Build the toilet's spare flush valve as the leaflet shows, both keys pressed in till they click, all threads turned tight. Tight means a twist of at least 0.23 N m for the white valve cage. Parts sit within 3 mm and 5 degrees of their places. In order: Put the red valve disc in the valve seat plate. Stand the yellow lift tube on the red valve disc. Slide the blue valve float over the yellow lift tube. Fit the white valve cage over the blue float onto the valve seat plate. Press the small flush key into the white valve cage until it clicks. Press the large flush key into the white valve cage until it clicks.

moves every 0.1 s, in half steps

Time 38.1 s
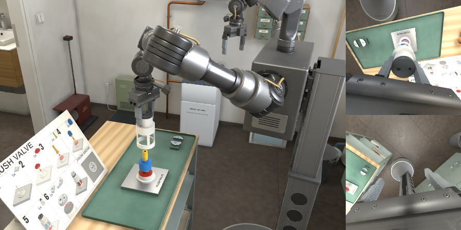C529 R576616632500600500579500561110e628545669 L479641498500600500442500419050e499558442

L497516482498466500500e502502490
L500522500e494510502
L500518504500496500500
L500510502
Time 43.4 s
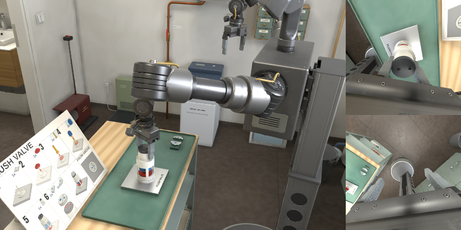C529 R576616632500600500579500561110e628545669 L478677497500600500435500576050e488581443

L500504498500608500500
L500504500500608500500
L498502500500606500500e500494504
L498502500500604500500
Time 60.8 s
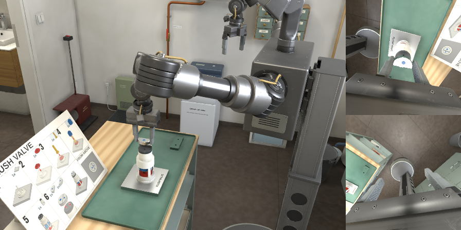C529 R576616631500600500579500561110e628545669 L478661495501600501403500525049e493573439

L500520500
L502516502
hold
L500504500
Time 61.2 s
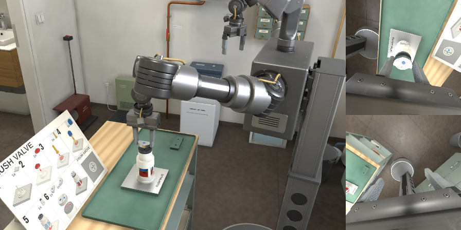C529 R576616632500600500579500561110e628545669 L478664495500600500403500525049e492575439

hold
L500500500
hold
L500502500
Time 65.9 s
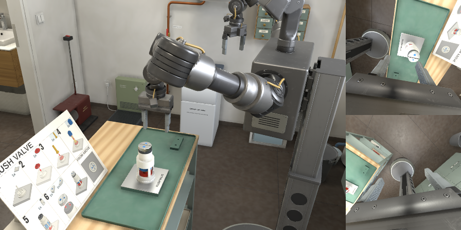C529 R576616632500600500579500561110e628545669 L489644490500600500404500526069e502562431

done
